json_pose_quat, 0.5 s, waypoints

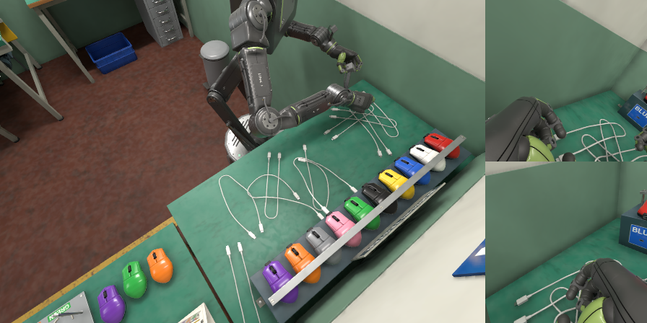R 465 -53 88, -5 70 -71, 100 7 0, 10, tips 17 29 106, 18 65 108, 7 43 74, -10 40 66, -21 40 59. L 403 72 95, 50 -72 -47, -82 -57 0, 10, tips 17 -29 106, 17 -65 108, 6 -43 74, -10 -40 66, -21 -39 59. Base. Camera 361 -889 855, -25 42 -87, 90 42 -5
{"right": {"position": [0.465, -0.053, 0.088], "rotation": [0.278, -0.630, -0.677, -0.259], "gripper": 0.010, "thumb": [0.017, 0.029, 0.106], "index": [0.018, 0.065, 0.108], "middle": [0.007, 0.043, 0.074], "ring": [-0.010, 0.040, 0.066], "little": [-0.021, 0.040, 0.059]}, "left": {"position": [0.403, 0.072, 0.095], "rotation": [0.238, 0.761, -0.397, 0.454], "gripper": 0.010, "thumb": [0.017, -0.029, 0.106], "index": [0.017, -0.065, 0.108], "middle": [0.006, -0.043, 0.074], "ring": [-0.010, -0.040, 0.066], "little": [-0.021, -0.039, 0.059]}, "base": [0.000, 0.000, 0.000]}

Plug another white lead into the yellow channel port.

{"right": {"position": [0.492, 0.028, 0.073], "rotation": [0.263, -0.405, -0.866, -0.126], "index": [0.017, 0.065, 0.108]}, "left": {"position": [0.403, 0.073, 0.095], "rotation": [0.239, 0.760, -0.398, 0.455], "middle": [0.006, -0.044, 0.074]}}
